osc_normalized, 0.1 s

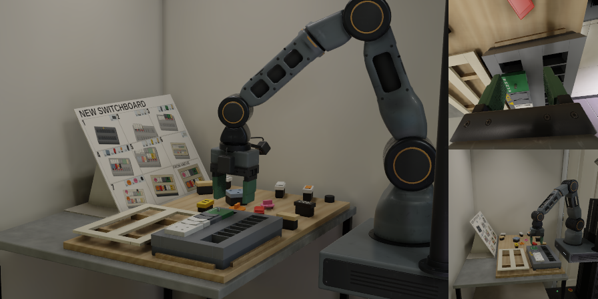R 413 129 106, 0 1 -100, -100 1 0, 63. Base. Camera -374 1537 504, 49 -85 -18, -86 -50 1

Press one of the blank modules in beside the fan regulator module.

[-0.090, -0.118, 0.000, 0.003, -0.003, -0.024, -0.34, 0.000, 0.000, 0.000]
